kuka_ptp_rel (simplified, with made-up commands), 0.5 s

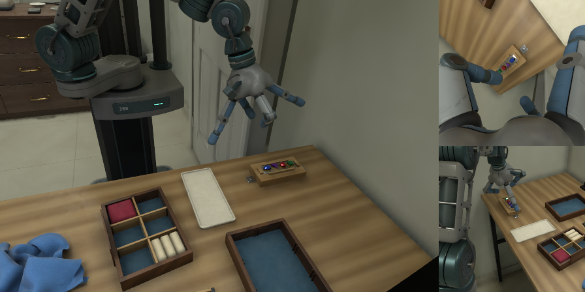R joints 49 -100 29 88 0 42 -126, 504 275 146, 24 27 -93, -97 10 -22, 50, tips 0 -34 131, 124 0 138, 0 35 130, -124 0 139. Torso joints 562. Camera 1005 -77 512, -73 36 -59, 40 92 6

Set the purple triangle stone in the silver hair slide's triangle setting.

PTP_REL {A1 2.41, A2 -2.36, A3 -2.81, A4 2.89, A5 0.17, A6 -2.52, A7 -0.10}
GRIP(50.1)
